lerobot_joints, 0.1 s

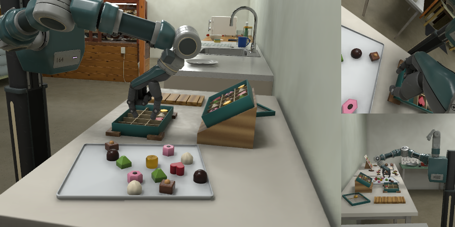R joints 107 23 -123 63 -51 110 21, 546 -173 86, 0 -1 -100, -98 -20 0, 19, tips 15 23 124, 15 71 125, 7 43 74, -10 40 66, -21 39 59. Torso joints 637. Base. Camera 992 -927 352, -42 86 -29, 90 44 3
{"j1.pos": 106.9, "j2.pos": 23.0, "j3.pos": -123.4, "j4.pos": 63.2, "j5.pos": -51.0, "j6.pos": 109.6, "j7.pos": 20.9, "grip.pos": 20, "thumb_x.pos": 15.2, "thumb_y.pos": 22.6, "thumb_z.pos": 124.4, "index_x.pos": 15.2, "index_y.pos": 71.1, "index_z.pos": 125.1, "middle_x.pos": 6.7, "middle_y.pos": 43.1, "middle_z.pos": 74.2, "ring_x.pos": -9.9, "ring_y.pos": 40.1, "ring_z.pos": 65.9, "little_x.pos": -21.4, "little_y.pos": 39.2, "little_z.pos": 59.5, "t1.pos": 636.6, "forward.pos": 0.0, "left.pos": 0.0, "turn_left.pos": 0.0}

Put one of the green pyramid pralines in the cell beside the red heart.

{"j1.pos": 107.4, "j2.pos": 24.4, "j3.pos": -124.2, "j4.pos": 63.9, "j5.pos": -57.2, "j6.pos": 110.9, "j7.pos": 10.2, "grip.pos": 20, "thumb_x.pos": 15.3, "thumb_y.pos": 22.8, "thumb_z.pos": 124.4, "index_x.pos": 15.1, "index_y.pos": 70.9, "index_z.pos": 125.1, "middle_x.pos": 6.7, "middle_y.pos": 43.2, "middle_z.pos": 74.4, "ring_x.pos": -9.9, "ring_y.pos": 40.3, "ring_z.pos": 65.1, "little_x.pos": -21.2, "little_y.pos": 39.3, "little_z.pos": 59.6, "t1.pos": 636.6, "forward.pos": 0.0, "left.pos": 0.0, "turn_left.pos": 0.0}
